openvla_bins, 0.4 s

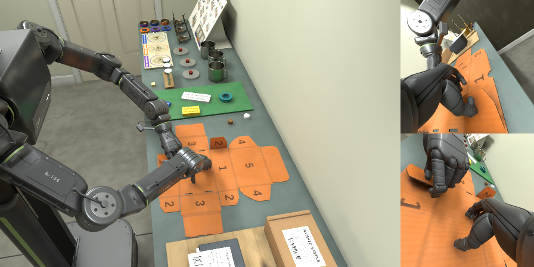R -11 143 1118, 2 72 70, 36 -66 67, 55, tips 11 3 104, 17 71 105, 4 72 105, -10 74 102, -24 76 91. L -106 106 1150, 12 84 53, -45 -43 79, 18, tips 14 -18 90, 14 -61 91, 5 -36 63, -8 -34 55, -18 -33 50. Base. Camera 889, -2 -72 -69

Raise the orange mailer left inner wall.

128 128 128 128 128 128 169 128 128 128 128 128 128 128 128 128 128 128 128 128 128 128 127 99 112 128 128 128 61 128 128 128 128 128 128 128 128 128 128 128 128 128 128 128 128 128 128
